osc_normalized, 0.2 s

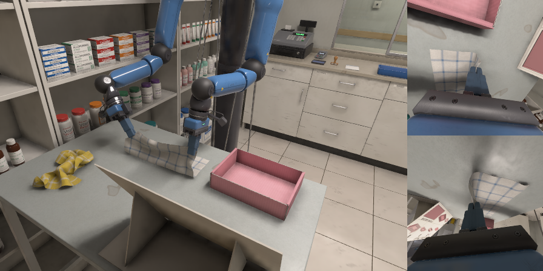R 511 -134 908, 10 64 -76, -92 -24 -32, 2. L 502 146 922, 24 0 -97, 97 0 24, 2. Base. Camera 1174 551 1439, -76 -41 -50, -50 87 4

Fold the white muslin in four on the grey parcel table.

[-0.072, 0.002, -0.029, -0.052, -0.126, 0.076, 1.00, -0.087, 0.005, -0.034, 0.007, -0.093, 0.000, 1.00, 0.000, 0.000, 0.000]
